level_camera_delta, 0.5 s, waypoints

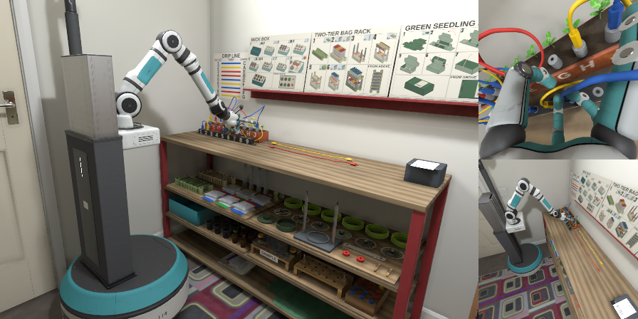R 0 311 1845, 47 54 70, -30 84 -46, 23, tips 0 -19 132, 111 -36 130, 12 16 132, -12 16 133, -112 -36 130. Base. Camera 1173, 1 27 96, 100 -2 0

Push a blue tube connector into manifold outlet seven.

R497516497500500500477t500513493i497501503m493489494r508490493l505501504
